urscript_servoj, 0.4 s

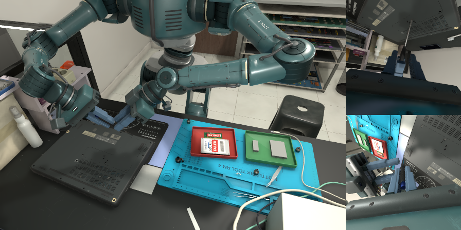R joints 69 27 -70 81 -73 86 18, 456 -31 181, -34 52 -79, 42 -66 -62, 10. L joints 81 41 -102 121 -142 34 -133, 441 -6 171, 43 -66 -61, 84 54 0, 28. Torso joints 413. Base. Camera 824 327 625, -69 -28 -67, -35 94 -3
servoj([1.2085, 0.4744, -1.2154, 1.4212, -1.2826, 1.4933, 0.3114]) # right
rq_move(232) # right
servoj([1.4146, 0.7209, -1.7850, 2.1127, -2.4765, 0.6003, -2.3168]) # left
rq_move(190) # left
set_torso([0.413])
set_base([0.000, 0.000, 0.0000])

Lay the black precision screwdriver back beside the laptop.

rq_move(255) # right
servoj([1.3985, 0.6973, -1.7822, 2.0859, -2.4897, 0.5972, -2.3130]) # left
set_base([0.000, 0.000, -0.0002])
